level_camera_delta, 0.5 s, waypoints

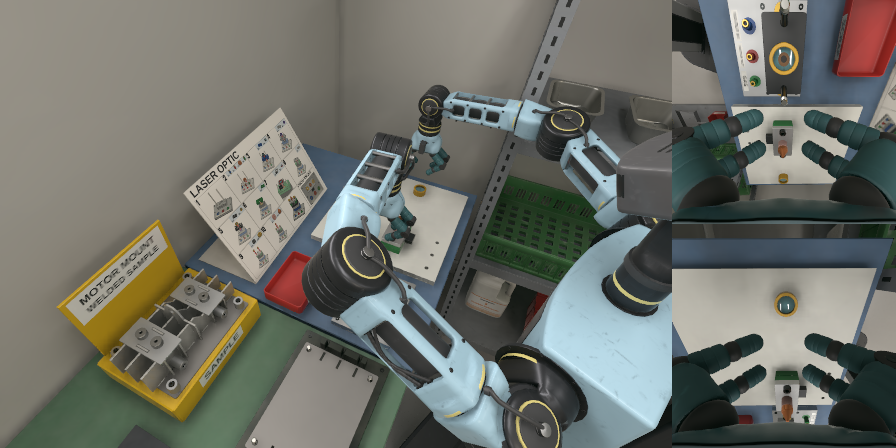R 255 715 905, 0 100 -1, 90 -1 -45, 35, tips 18 -26 110, 19 26 110, -19 26 111, -19 -26 111. L 100 641 588, 0 100 2, -89 -1 45, 35, tips 19 25 110, 19 -26 110, -19 -26 110, -19 26 111. Base. Camera 825, 0 72 69, 100 0 0

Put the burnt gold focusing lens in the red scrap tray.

R517560520501500500493t500501499i500498499m500498498r500502499 L473534447498500500499t500499500i500501499m500501499r500499499 B500500500
